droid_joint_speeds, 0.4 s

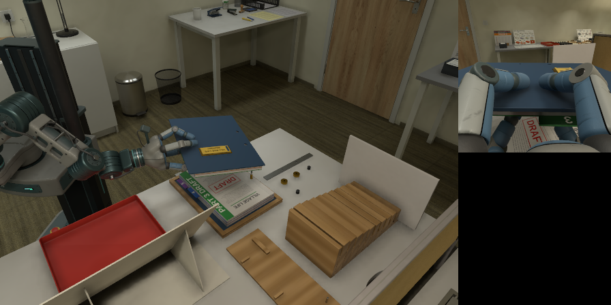R joints -9 -79 49 93 -48 -44 100, 60 667 988, -49 87 4, 60 37 -71, 33, tips 0 -22 153, 21 0 154, 0 30 154, -29 0 154. Torso joints 506. Base. Camera 898 939 1597, -79 -15 -59, -18 98 -1

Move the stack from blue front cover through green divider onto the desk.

[0.00, 0.00, 0.00, 0.00, -0.01, 0.00, 0.00, 0.89, 0.000, 0.000, 0.000, 0.000, 0.000, 0.000, 0.000, 0.000, -0.002, 0.000, 0.000, 0.000, 0.000, -0.042, 0.000, -0.039]
